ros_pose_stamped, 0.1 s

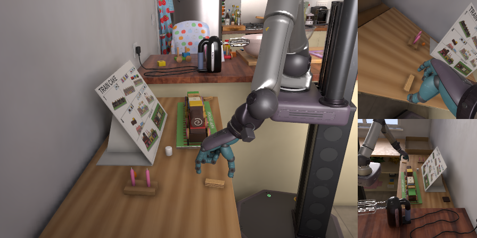R 295 481 43, 0 0 -100, 100 0 0, 51, tips 15 1 124, 15 92 126, 6 44 74, -10 40 66, -21 39 60. Base. Camera 203 1124 494, 26 -88 -40, -96 -27 -4
pose: {position: {x: 0.2949, y: 0.4807, z: 0.0431}, orientation: {x: 0.706, y: 0.708, z: -0.002, w: 0.001}}
gripper: {position: 0.0513}
thumb: {thumb_x: 0.0149, thumb_y: 0.0015, thumb_z: 0.1243}
index: {index_x: 0.0148, index_y: 0.0919, index_z: 0.1257}
middle: {middle_x: 0.0059, middle_y: 0.0437, middle_z: 0.0742}
ring: {ring_x: -0.0102, ring_y: 0.0400, ring_z: 0.0661}
little: {little_x: -0.0211, little_y: 0.0394, little_z: 0.0597}
base: {forward: 0.0000, left: 0.0000, turn_left: 0.000}

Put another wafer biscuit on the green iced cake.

pose: {position: {x: 0.2923, y: 0.4867, z: 0.0398}, orientation: {x: 0.707, y: 0.707, z: 0.002, w: 0.000}}
gripper: {position: 0.0515}
thumb: {thumb_x: 0.0149, thumb_y: 0.0012, thumb_z: 0.1242}
index: {index_x: 0.0148, index_y: 0.0921, index_z: 0.1256}
middle: {middle_x: 0.0059, middle_y: 0.0437, middle_z: 0.0743}
ring: {ring_x: -0.0103, ring_y: 0.0399, ring_z: 0.0659}
little: {little_x: -0.0207, little_y: 0.0394, little_z: 0.0599}
base: {forward: -0.0001, left: 0.0001, turn_left: 0.000}
